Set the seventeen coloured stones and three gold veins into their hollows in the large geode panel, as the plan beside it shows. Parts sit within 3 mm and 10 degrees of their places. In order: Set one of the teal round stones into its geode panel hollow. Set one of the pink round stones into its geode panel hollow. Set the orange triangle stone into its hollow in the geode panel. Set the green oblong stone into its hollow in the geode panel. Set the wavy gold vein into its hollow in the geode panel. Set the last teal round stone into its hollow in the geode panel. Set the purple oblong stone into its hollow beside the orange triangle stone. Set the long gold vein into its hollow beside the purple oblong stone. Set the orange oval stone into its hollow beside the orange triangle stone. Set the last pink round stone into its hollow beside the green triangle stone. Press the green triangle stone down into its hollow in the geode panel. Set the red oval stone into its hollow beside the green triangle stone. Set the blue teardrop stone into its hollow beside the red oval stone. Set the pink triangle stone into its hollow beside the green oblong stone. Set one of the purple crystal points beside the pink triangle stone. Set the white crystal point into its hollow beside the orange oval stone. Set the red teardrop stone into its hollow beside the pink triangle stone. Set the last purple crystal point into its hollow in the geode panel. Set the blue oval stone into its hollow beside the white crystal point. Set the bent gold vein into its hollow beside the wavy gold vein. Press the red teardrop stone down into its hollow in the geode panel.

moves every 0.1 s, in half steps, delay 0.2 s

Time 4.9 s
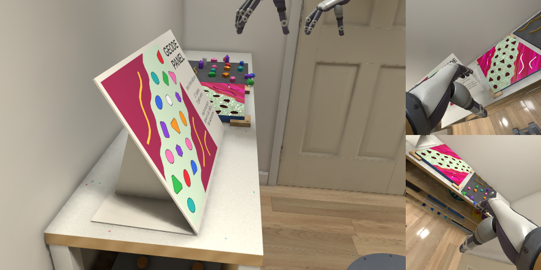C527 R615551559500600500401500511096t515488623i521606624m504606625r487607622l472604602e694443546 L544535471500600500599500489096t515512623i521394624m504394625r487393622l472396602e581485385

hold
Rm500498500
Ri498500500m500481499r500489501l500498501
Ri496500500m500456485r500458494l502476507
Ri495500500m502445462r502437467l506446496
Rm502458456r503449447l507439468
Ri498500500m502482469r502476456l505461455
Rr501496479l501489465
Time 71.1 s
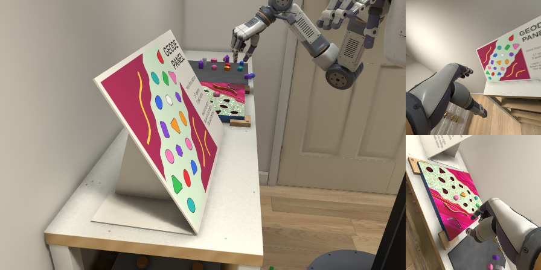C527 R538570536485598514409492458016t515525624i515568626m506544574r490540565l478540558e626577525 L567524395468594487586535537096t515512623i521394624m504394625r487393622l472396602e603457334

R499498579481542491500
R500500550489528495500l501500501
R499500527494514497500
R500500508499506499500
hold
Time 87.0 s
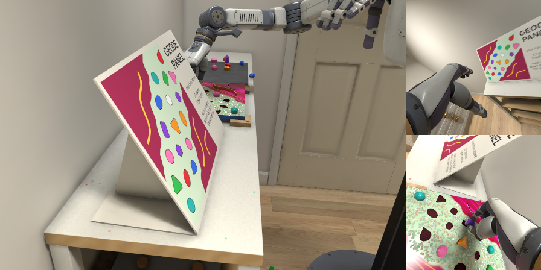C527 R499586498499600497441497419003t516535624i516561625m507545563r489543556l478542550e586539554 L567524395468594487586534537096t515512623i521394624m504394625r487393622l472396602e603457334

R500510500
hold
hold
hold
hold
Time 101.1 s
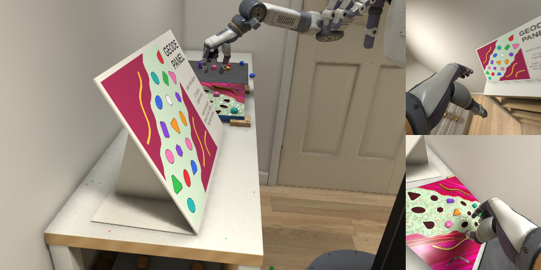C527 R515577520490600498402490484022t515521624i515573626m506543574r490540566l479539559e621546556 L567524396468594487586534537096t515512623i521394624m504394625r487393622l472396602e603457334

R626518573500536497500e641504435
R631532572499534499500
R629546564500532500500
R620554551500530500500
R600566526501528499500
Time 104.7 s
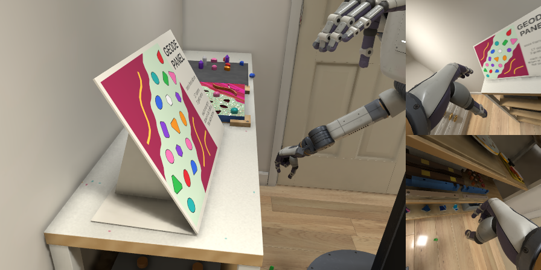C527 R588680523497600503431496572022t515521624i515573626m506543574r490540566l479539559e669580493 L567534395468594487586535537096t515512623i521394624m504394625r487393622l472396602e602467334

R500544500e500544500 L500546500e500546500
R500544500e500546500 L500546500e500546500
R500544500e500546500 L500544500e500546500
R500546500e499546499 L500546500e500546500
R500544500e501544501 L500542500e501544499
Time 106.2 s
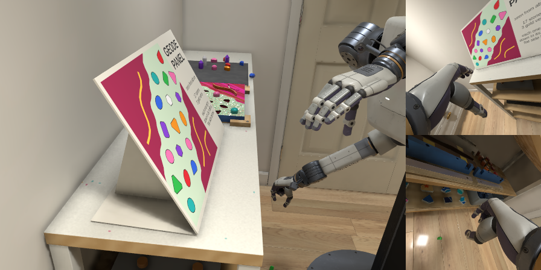C527 R588715523497600503431496572022t515521624i515573626m506543574r490540566l479539559e668614493 L567569395468594487586535537096t515512623i521394624m504394625r487393622l472396602e602501334

R500542500e501544501 L500544500e500542500
R500542500e501544501 L500542500e500544500
R500542500e501544501 L500542500e500544500
R500546500e499546499 L500546500e500546500
R500546500e500546500 L500546500e500544500
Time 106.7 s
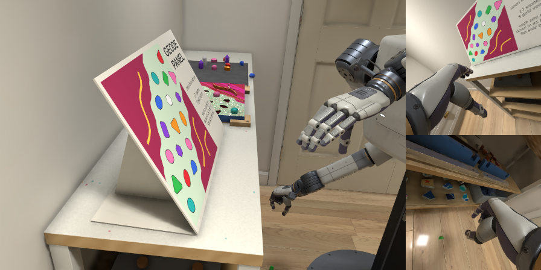C527 R588725523497600503431496572022t515521624i515573626m506543574r490540566l479539559e668625493 L567579395468594487586535537096t515512623i521394624m504394625r487393622l472396602e602512334

R500548500e499546499 L500548500e499546501
R500544500e500544500 L500544500e500544500
R500542500e501544501 L500542500e500544500
R500542500e501544501 L500542500e501544499
R500544500e500544500 L500544500e500544500
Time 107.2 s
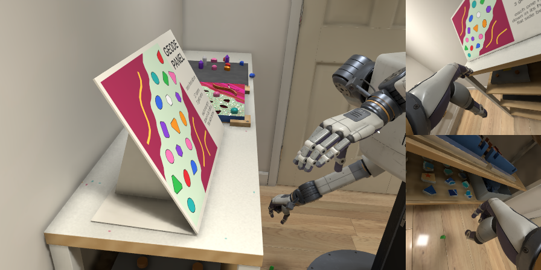C527 R588738523497600503431496572022t515521624i515573626m506543574r490540566l479539559e668636493 L567591395468594487586535537096t515512623i521394624m504394625r487393622l472396602e601523334

R500546500e499544499 L500546500e499544501
R500544500e499544499 L500546500e499544501
R500542500e500542500 L500542500e500542500
R500540500e501542501 L500540500e501542499
R501542501e501544501 L500542500e501544499
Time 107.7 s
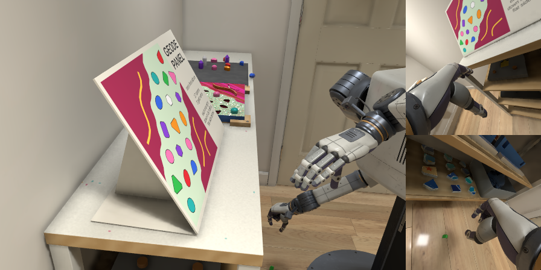C527 R588749523497600503431496572022t515521624i515573626m506543574r490540566l479539559e668647493 L567602395468594487586535537096t515512623i521394624m504394625r487393622l472396602e601534335

R500544500e500544500 L500544500e500544500
R500544500e500544500 L500544500e500542500
R500544500e500544500 L500544500e500544500
R500544500e500544500 L500544500e500544500
R500540500e501542501 L500540500e501542499
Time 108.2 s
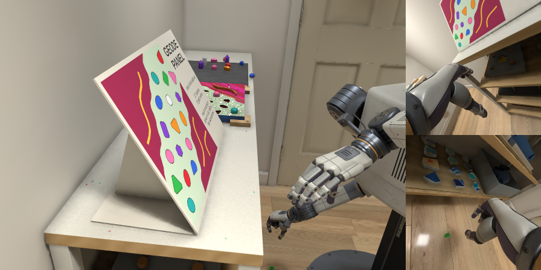C527 R588758523498600503431496572022t515521624i515573626m506543574r490540566l479539559e668658493 L567612395468594487586535537096t515512623i521394624m504394625r487393622l472396602e602545334

R500534500e504540504 L500534500e506538497
R500528500e506534506 L500526500e508534497
R500520500e503526503 L500520500e504524498
R500514500e500514500 L500514500e500514500
Re500506500
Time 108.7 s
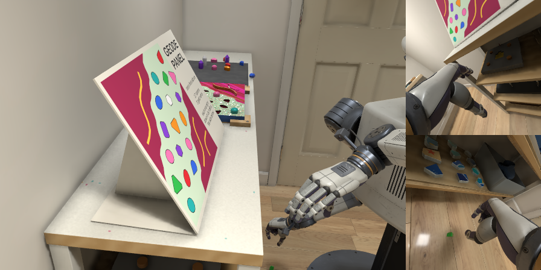C527 R588769523497600503431496572022t515521624i515573626m506543574r490540566l479539559e669668493 L567622395468594487586534537096t515512623i521394624m504394625r487393622l472396602e602555334

hold
hold
hold
R500504500
R500508500500496500500e496498516
R503520500500490500500e494498533
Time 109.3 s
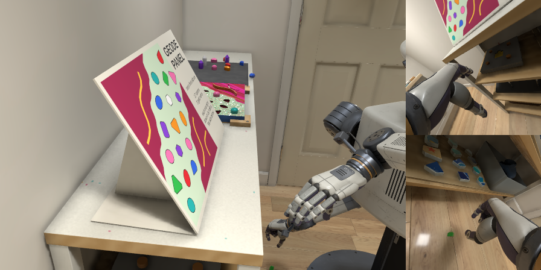C527 R588770523498600503431496572022t515521624i515573626m506543574r490540566l479539559e669670493 L567624395468594487586535537096t515512623i521394624m504394625r487393622l472396602e603557334

R506534500500482500500e487500543
R507552498500472500500e479508543
R507564498500468500500e470514535
R507558498500472500500
R504540498500482500500
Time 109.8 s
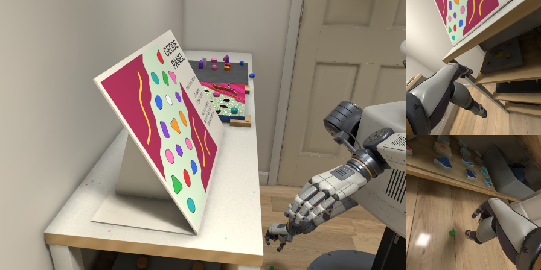C527 R589778523497600503421496561022t515521624i515573626m506543574r490540566l479539559e667670500 L567624395468594487586534537096t515512623i521394624m504394625r487393622l472396602e603557334

R503528500500488500500e483514489
R500528500500488500500e483514489
R503528500500488500500e483516483
R504528498500488500500e481516485
R504534496499488499500e475510515
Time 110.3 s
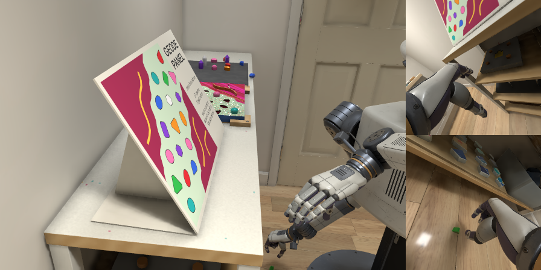C527 R590788523497600502413496549022t515521624i515573626m506543574r490540566l479539559e661674500 L567624395468594487586534537096t515512623i521394624m504394625r487393622l472396602e603557334

R501546496499486499500
R503556497500486500500
R504554504500488500500
R503544503500492500500
R500530503
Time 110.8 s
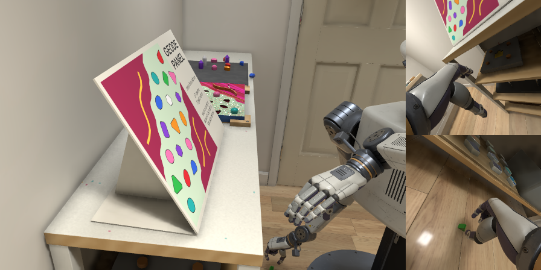C527 R590799521497600501408497538022t515521624i515573626m506543574r490540566l479539559e651677509 L567624395468594487586535537096t515512623i521394624m504394625r487393622l472396602e603557334

R500516500
R500508500
hold
hold
hold
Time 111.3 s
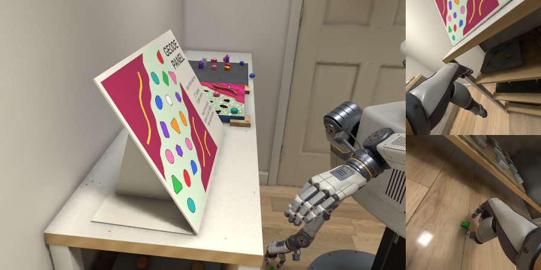C527 R591804522497600502407497536022t515521624i515573626m506543574r490540566l479539559e641680513 L567624395468594487586535537096t515512623i521394624m504394625r487393622l472396602e603557334

hold
R501502499500502500500
R501504499500506500500
R501512499500508500500
R501518499500508500500
R499524499500506500500
R500522500
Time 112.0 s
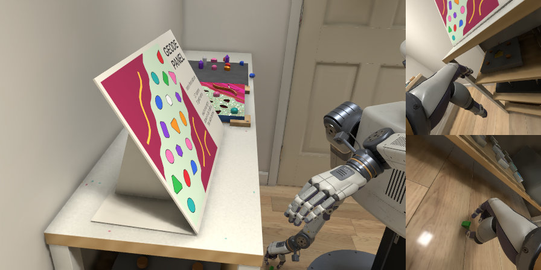C527 R591805522497600502408497539022t515521624i515573626m506543574r490540566l479539559e640681512 L567624395468594487586535537096t515512623i521394624m504394625r487393622l472396602e603557334

R499516501
R501508501
R504504498
R507502496
R507498496
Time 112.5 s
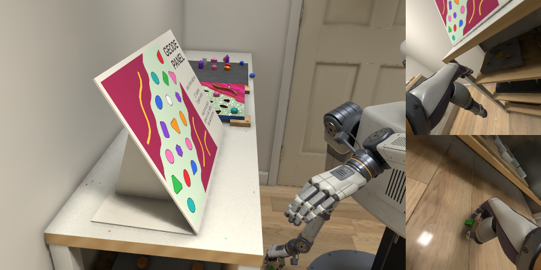C527 R591810522497600502409497542022t515521624i515573626m506543574r490540566l479539559e634683509 L567624395468594487586534537096t515512623i521394624m504394625r487393622l472396602e603557334

R506494497
R507492498
R508492497
R510492495e514492511
R511492494e513492512
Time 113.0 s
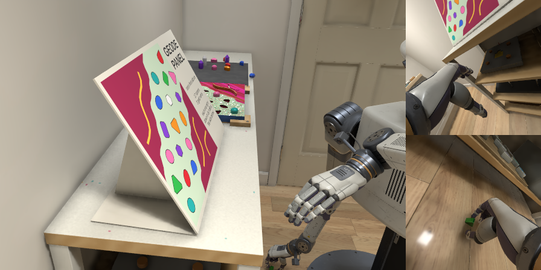C527 R592809521497600502409497541022t515521624i515573626m506543574r490540566l479539559e636683509 L567624395468594487586535537096t515512623i521394624m504394625r487393622l472396602e603557334

R513492495
R511494494
R511494494
R513496495
R510498495
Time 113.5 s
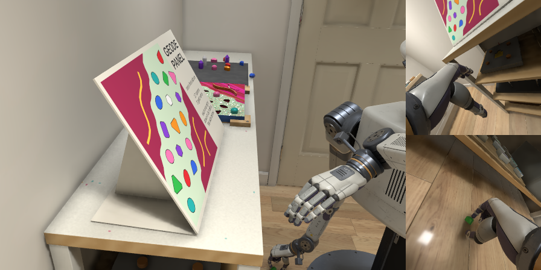C527 R595807520497600502409497541022t515521624i515573626m506543574r490540566l479539559e640681511 L567624395468594487586534537096t515512623i521394624m504394625r487393622l472396602e603557334

R507500496
R500496500
R490492505
R485492507
R486496506
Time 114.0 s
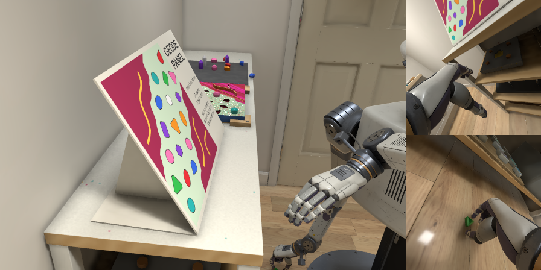C527 R597806519497600502409497542022t515521624i515573626m506543574r490540566l479539559e642680511 L567624395468594487586534537096t515512623i521394624m504394625r487393622l472396602e603557334

R493500504
hold
hold
hold
hold
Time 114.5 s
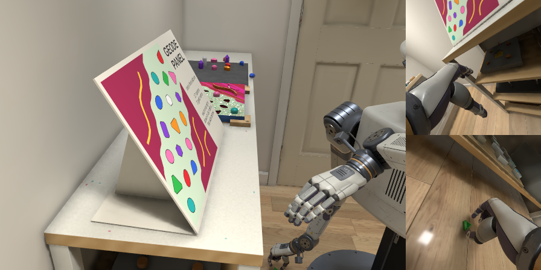C527 R595805520497600502409497542022t515521624i515573626m506543574r490540566l479539559e642680512 L567624395468594487586534537096t515512623i521394624m504394625r487393622l472396602e603557334

R500502500i499499500
R501504499500502500500
R501512499500504500500i500499500
R504518498
R501522499
R501520501
R499514501
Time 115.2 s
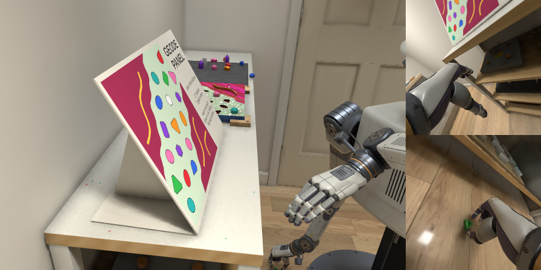C527 R595807520497600502410497543021t515521624i515572626m506543574r490540566l479539559e639681511 L567624395468594487586535537096t515512623i521394624m504394625r487393622l472396602e603557334

R499508501t500505500i500494500
hold
Rt500505500i500494500
Rt500504500i500494500
Rt500504500i500494500
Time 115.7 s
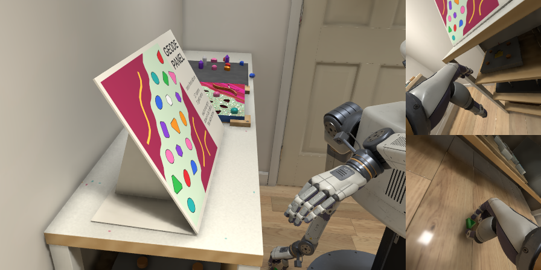C527 R595810520497600502410497543018t515523624i515569626m506543574r490540566l479539559e634684509 L567624395468594487586535537096t515512623i521394624m504394625r487393622l472396602e603557334

Rt500501499i500497499
Rt501505499i501494498m500500499r500500499
Rt501510497i502490496m500500497r500500497l500500497
R500500500t501513497i501489497
R500496500i501490497m500500497r500500497
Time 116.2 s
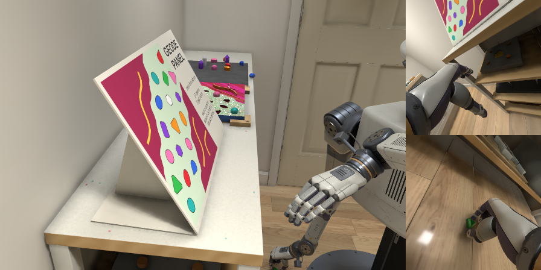C527 R595810520497600502410497543013t515526624i515564626m506543574r490540566l479539559e634684509 L567624395468594487586534537096t515512623i521394624m504394625r487393622l472396602e603557334

R500492500m500500497r500500497l501501498
R500486500i502489497m500500497l501501498
R500476500m500500497r500500497l501501498
R497456503499502501500m500500497r500500497l500500498
R493434504e576458531
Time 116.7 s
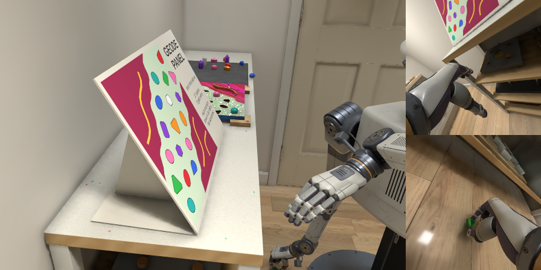C527 R595810520497600502410497543011t515527624i515563625m507544570r490540562l479540556e636683510 L567624395468594487586534537096t515512623i521394624m504394625r487393622l472396602e603557334

R485412507500504500500m500500497r500501497l500500498e580446540
R482398508500504500500e575440543
R482392508m500500497l500501498e568440539
R482392508501502501500e554438545
R483408506500502500500m500501498r499501499
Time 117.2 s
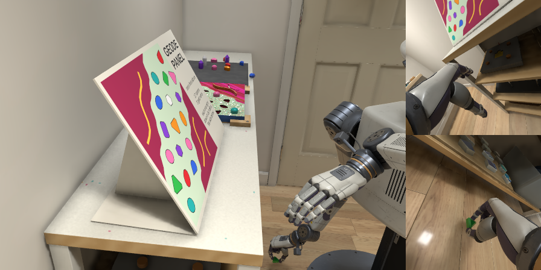C527 R593795521497600501411497545011t515527624i516563625m507544566r490541558l479540553e654672518 L567624395468594487586535537096t515512623i521394624m504394625r487393622l472396602e603557334

R489428503500502500500
R493456502
R496478502
R496492502
hold
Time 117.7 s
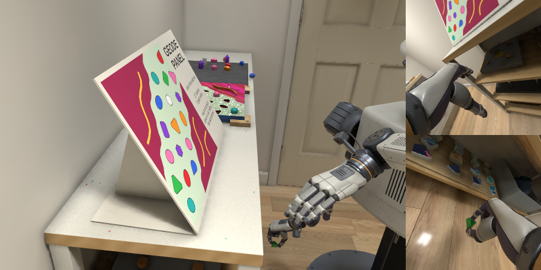C527 R590771523497600502412497547012t515527624i516563625m507545563r490542556l478541551e662660528 L567624395468594487586535537096t515512623i521394624m504394625r487393622l472396602e603557334

R500500500
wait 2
R500498500 L500498500
R500494500e499494501 L500494500e500494500
R500486500e499486501 L500486500e500486500
R500480500e500478500 L500480500e499478501
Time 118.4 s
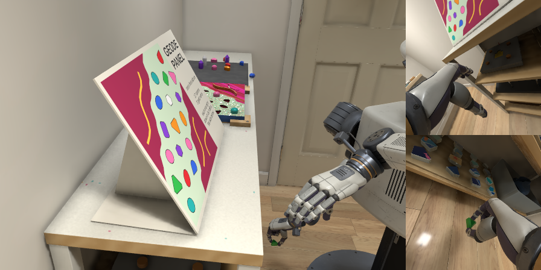C527 R589770523497600502412497547012t515527624i516563625m507545563r490542556l478541551e662659528 L567624395468594487586534537096t515512623i521394624m504394625r487393622l472396602e603557334

R500474500e499474499 L500474500e499472501
R500466500e499466499 L500466500e499466501
R500460500e500460500 L500460500e500460500
R500454500e501454501 L500454500e501456499
R500448500e503450503 L500448500e504452498
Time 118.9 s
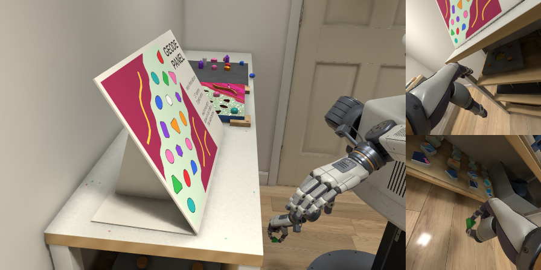C527 R589764523497600502412497547012t515527624i516563625m507545563r490542556l478541551e662653529 L567618395468594487586535537096t515512623i521394624m504394625r487393622l472396602e603551334

R500444500e503448506 L500444500e506450497
R500446500e503450503 L500446500e504452498
R500454500e500454500 L500454500e501454499
R500458500e499458499 L500458500e499456501
R500458500e499456499 L500458500e499456501
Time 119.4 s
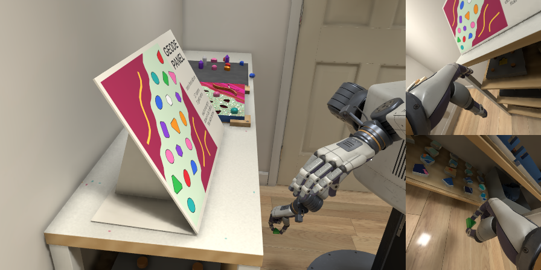C527 R589753523497600502412497547012t515527624i516563625m507545563r490542556l478541551e662641529 L567607395468594487586535537096t515512623i521394624m504394625r487393622l472396602e604540334

R500456500e500456500 L500456500e500456500
R500454500e500454500 L500454500e501456499
R500454500e500456500 L500456500e500456500
R500454500e500454500 L500454500e500456500
R500456500e500456500 L500456500e500456500
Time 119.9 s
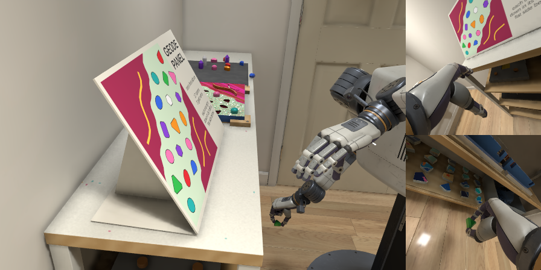C527 R589741523497600502412497547012t515527624i516563625m507545563r490542556l478541551e662630529 L567594395468594487586534537096t515512623i521394624m504394625r487393622l472396602e604529334

R500456500e500456500 L500456500e500456500
R500458500e499458499 L500458500e500456500
R500458500e499458499 L500458500e499456501
R500456500e500456500 L500456500e500456500
R500454500e500454500 L500454500e501456499
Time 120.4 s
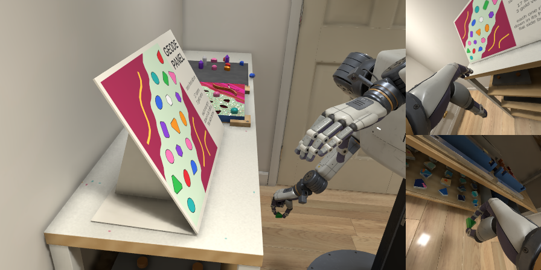C527 R589731523497600502412497547012t515527624i516563625m507545563r490542556l478541551e662619529 L567584395468594487586534537096t515512623i521394624m504394625r487393622l472396602e604517334

R500454500e500456500 L500454500e500456500
R500456500e500456500 L500456500e500456500
R500456500e500456500 L500458500e500456500
R500458500e500458500 L500458500e500456500
R500458500e500458500 L500458500e500456500
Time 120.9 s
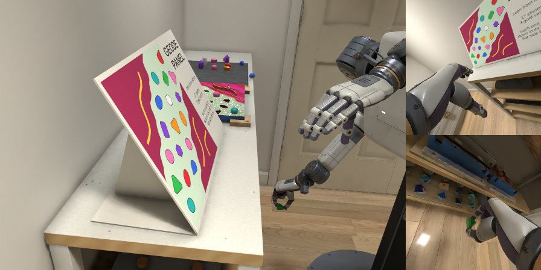C527 R589718523497600502412497547012t515527624i516563625m507545563r490542556l478541551e662608529 L567572395468594487586535537096t515512623i521394624m504394625r487393622l472396602e604506334

R500458500e499458499 L500458500e500458500
R500458500e499458499 L500458500e500458500
R500458500t502512497i501490497r500501499e499458499 L500458500e499458499
R500454500e500456500 L500454500e500456500
R500456500e500456500 L500456500e500456500
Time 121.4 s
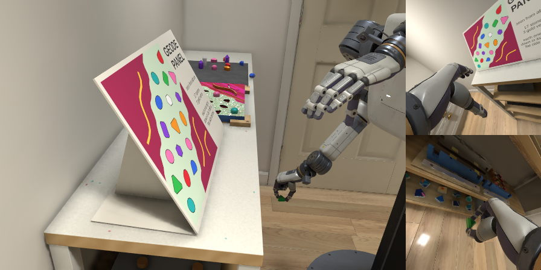C527 R589708523497600502412497547012t515527624i516563625m507545563r490542556l478541551e662597529 L567562395468594487586534537096t515512623i521394624m504394625r487393622l472396602e604496334

R500454500e500456500 L500454500e500454500
R500456500e500456500 L500456500e500454500
R499456499e499456499 L500458500e499456501
R500456500e500456500 L500456500e500456500
R500456500e500456500 L500456500e500456500
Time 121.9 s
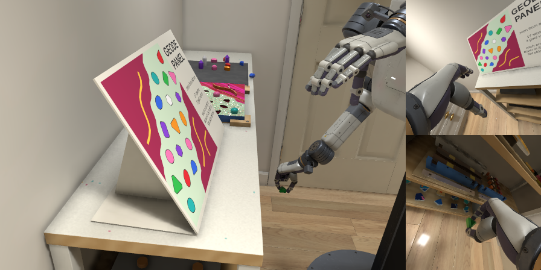C527 R589697523497600502412497547012t516527624i515563625m507545563r490543556l478541551e662586529 L567550396468594487586534537096t515512623i521394624m504394625r487393622l472396602e604485334

R500458500e500456500 L500456500e500456500
R500454500e500456500 L500456500e500456500
R500454500e500456500 L500456500e500456500
R500456500e500456500 L500456500e500456500
R500460500e499458499 L500458500e500458500
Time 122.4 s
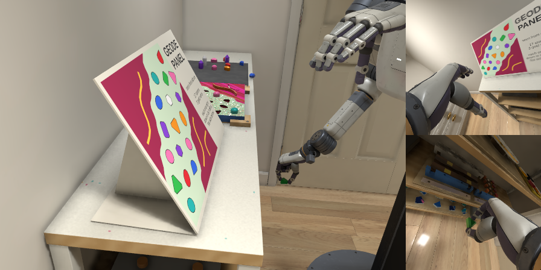C527 R589686523497600502412497547012t516527624i515563625m507545563r490543556l478541551e662575529 L567540395468594487586534537096t515512623i521394624m504394625r487393622l472396602e604474334

R500458500e500458500 L500458500e500458500
R500458500e501458499 L500460500e500458500
R500462500e498462496 L500464500e496460502
R500470500e496466493 L500470500e492464503
R500480500e497476494 L500478500e494472503
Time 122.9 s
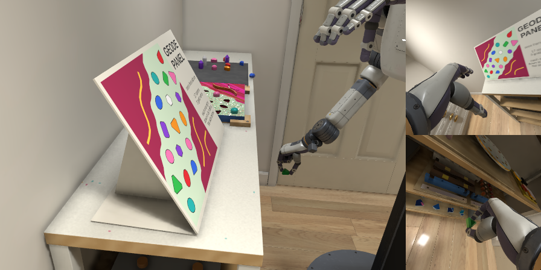C527 R589676523497600502412497547012t516527624i515563625m507545563r490543556l478541551e662565529 L567530396468594487586534537096t515512623i521394624m504394625r487393622l472396602e604463334

R500486500e499484499 L500486500e499482501
Re500494500 L500494500
L500496500
hold
Rt500512497i502489497
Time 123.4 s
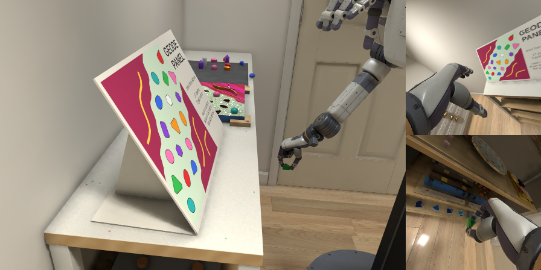C527 R589670523497600502412497547012t516527624i515563625m507545563r490543556l478541551e662559528 L567524395468594487586534537096t515512623i521394624m504394625r487393622l472396602e602457334

hold
hold
R500494500
R497484503
R493462507
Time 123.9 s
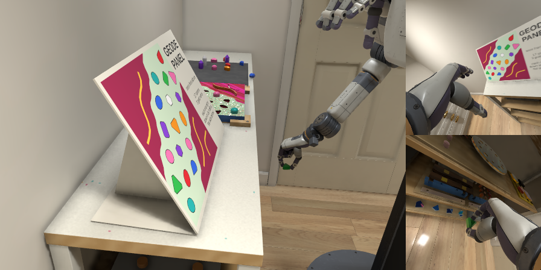C527 R589670523497600502412497547012t515528624i516563625m507545563r490543556l478541551e662559528 L567524395468594487586534537096t515512623i521394624m504394625r487393622l472396602e603457334

R486438515500496500500e498456548
R481412520500494500500e493434568
R477400525500492500500e488420574
R481412520500492500500e487428560
R486434517500494500500e490444543
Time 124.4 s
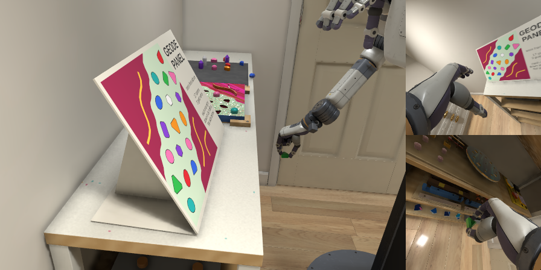C527 R586656526497600502411496545012t515528624i516564625m507545563r490543556l478541551e662551537 L567524395468594487586535537096t515512623i521394624m504394625r487393622l472396602e603457334

R489450512500496500500e531476491
R490452513500496500500e572502439
R491446516499494501500e585512416
R489434523500492503500e576510415
R485422527502490504500e560508422
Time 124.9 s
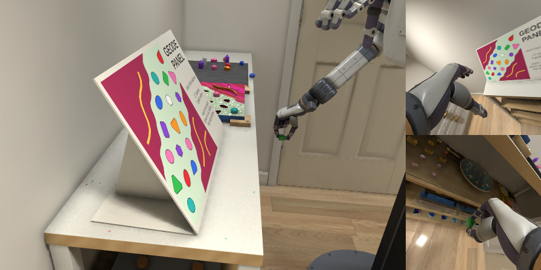C527 R583641530497600501409497541012t515528624i516564625m507545563r490543556l478541551e666540540 L567524396468594487586534537096t515512623i521394624m504394625r487393622l472396602e602457334

R482412530502488504500e548504432
R478398532502484504500e534502450
R473386532502482504500e525498468
R467378529503480506500e510496490
R462376525502480504500e496496510
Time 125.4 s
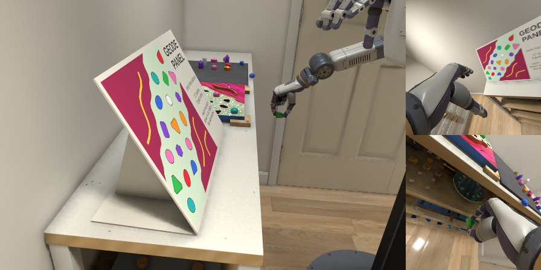C527 R578619537494600502405494531012t515528624i516564625m507545563r490543556l478541551e680542523 L567524395468594487586534537096t515512623i521394624m504394625r487393622l472396602e603457334

R457376522502480504500e484504523
R449390515500480503500e467520532
R441414507500476503500e449534540
R428436489499472501500e428556542
R411452463500468500500e398586535
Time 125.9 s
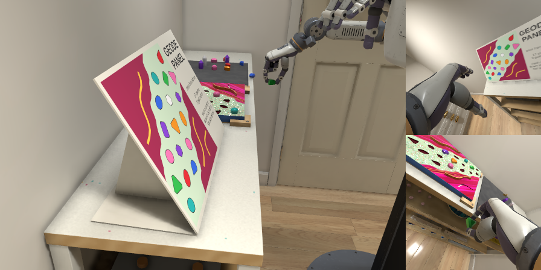C527 R567589542490599502402490514012t515528624i516564625m507545563r490543556l478541551e678543525 L567524395468594487586534537096t515512623i521394624m504394625r487393622l472396602e603457334

R401460436500464500500e375588536
R396466415501462499500e368556552
R403478405500464497500
R415488400501464496500t502512497
R427498397501464496500
